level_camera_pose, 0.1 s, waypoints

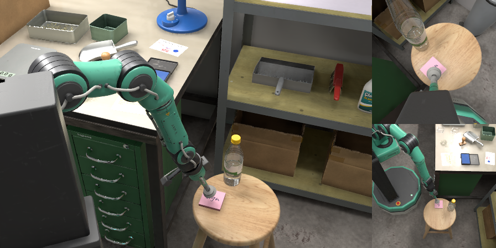R 74 1064 888, 33 92 21, 49 3 -87, 40. Camera 1571, 0 66 75, 100 0 0
R518766472533592521549503413040

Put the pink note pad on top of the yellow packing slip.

R519770473524596516549502413040
